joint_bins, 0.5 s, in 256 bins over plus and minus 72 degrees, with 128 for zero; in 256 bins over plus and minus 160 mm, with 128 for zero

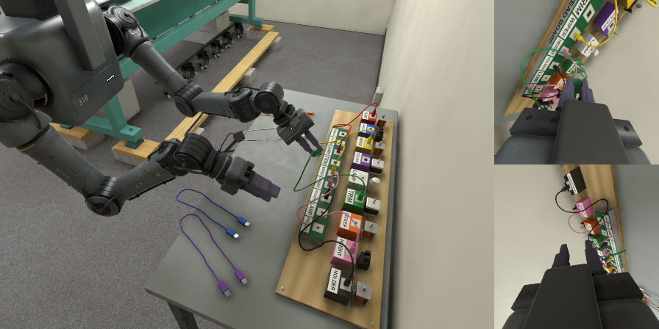R joints 20 -2 -10 111 24 -67 93, 658 -199 199, 89 0 -45, -43 32 -84, 33. L joints 48 -11 -25 69 24 -73 115, 753 19 175, 71 -5 -70, 67 37 65, 15. Torso joints 386. Base. Camera 713 -654 734, -17 70 -69, 97 24 0

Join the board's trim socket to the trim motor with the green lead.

128 134 125 128 122 127 121 89 128 124 140 123 133 134 136 0 128 128 128 128
